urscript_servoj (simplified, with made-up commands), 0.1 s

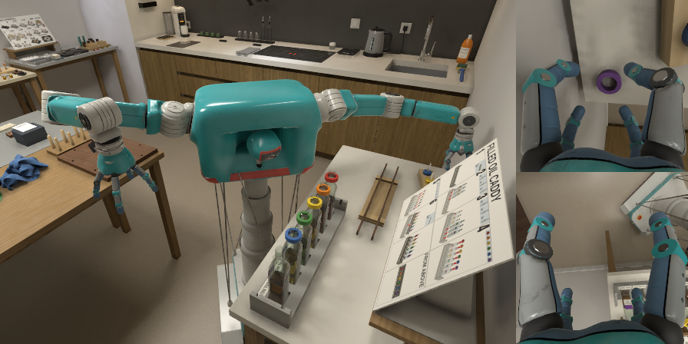R joints 76 100 -52 121 115 -99 -46, 331 -392 1140, 0 1 -100, 0 100 1, 126, tips 0 -73 123, 72 0 123, 0 72 123, -72 0 123. L joints -38 71 44 58 -101 82 -140, 87 845 910, 9 9 -99, 7 -99 -8, 72, tips 0 42 123, 42 0 123, 0 -43 124, -42 0 123. Torso joints 472. Base. Camera 1009 -146 1627, -81 13 -57, 16 99 -2
right: servoj([1.3244, 1.7439, -0.9020, 2.1205, 1.9994, -1.7302, -0.8043])
right: rq_move(0)
right: set_thumb([0.000, -0.073, 0.123])
right: set_index([0.072, 0.000, 0.123])
right: set_middle([0.000, 0.072, 0.123])
right: set_ring([-0.072, 0.000, 0.123])
left: servoj([-0.6700, 1.2403, 0.7623, 1.0186, -1.7670, 1.4244, -2.4476])
left: rq_move(110)
left: set_thumb([0.000, 0.042, 0.123])
left: set_index([0.042, 0.000, 0.123])
left: set_middle([0.000, -0.043, 0.124])
left: set_ring([-0.042, 0.000, 0.123])
set_torso([0.472])
set_base([0.000, 0.000, 0.0000])

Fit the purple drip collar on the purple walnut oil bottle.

left: servoj([-0.6171, 1.2510, 0.7177, 0.9031, -1.7713, 1.3936, -2.5273])
left: rq_move(109)
left: set_ring([-0.043, 0.000, 0.123])
set_base([0.000, 0.000, 0.0002])
